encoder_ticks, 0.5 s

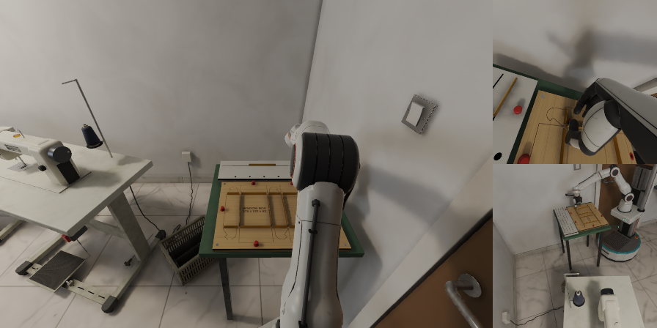R joints 32 30 88 -56 85 90, 505 -407 837, 8 8 -99, -69 -72 -12, 4, tips 25 49 154, 26 86 157, 9 62 105, -14 57 94, -30 56 84. Torso joints 390. Base. Head -23 36. Camera 22 121 1473, 75 -31 -59, -39 -92 0
2416,2387,3049,1409,3015,3067,4,25,49,154,26,86,157,9,62,105,-14,57,94,-30,56,84,390,0,0,2048,1787,2457

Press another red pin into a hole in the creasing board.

2420,2387,3055,1415,3004,3069,4,25,49,154,25,85,156,9,62,105,-14,57,94,-30,56,85,390,0,0,2048,1787,2457
